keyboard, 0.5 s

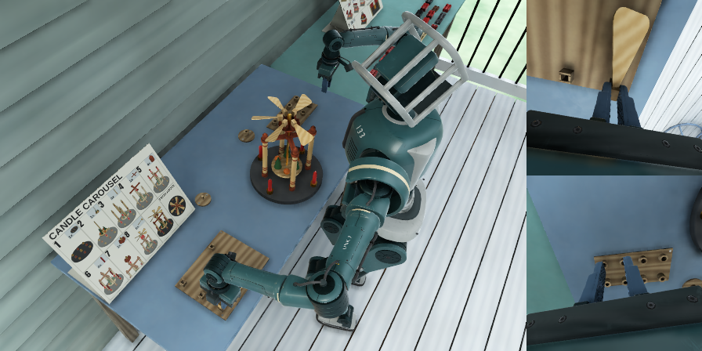R 252 1066 1303, 0 100 0, -45 0 -89, 28. L -123 1200 472, -3 100 -5, 84 0 -55, 11. Base. Camera 1249, 0 78 62, 100 0 0

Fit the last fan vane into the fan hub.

L> d27 r65 w57 e6 x10
